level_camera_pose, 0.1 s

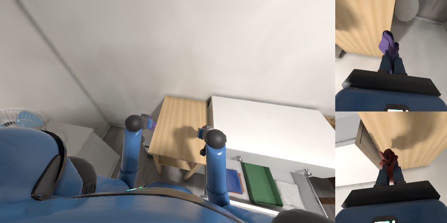R 215 597 312, 12 82 55, -98 0 20, 16. L -117 598 385, 12 82 56, -98 0 20, 12. Base. Head 11 52. Camera 1053, 0 79 62, 100 0 0
R554649328512582555402500520016 L471649346512582556402500520012 B500500500 E500500

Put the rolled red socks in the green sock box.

R554649327511582556402500520009 L471649345511582556402500520007 B480483500
